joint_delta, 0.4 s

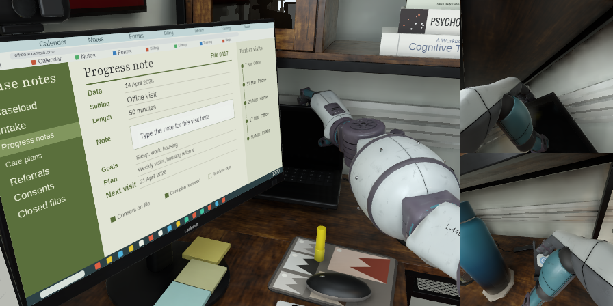R joints -26 26 -20 144 -25 -59 96, 347 -141 130, 42 47 -78, 74 -67 0, 119, tips 21 -14 152, 30 130 154, 6 130 155. L joints 33 24 -28 83 -48 -14 91, 873 163 186, 78 -26 -57, -61 -8 -79, 78, tips 21 -10 153, 30 -106 155, 7 -112 155. Torso joints 554. Camera 43 820 490, 84 -42 -35, -44 -90 1

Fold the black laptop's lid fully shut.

R503500500499502498499500 L576658306566801360401486i500500500m498509499
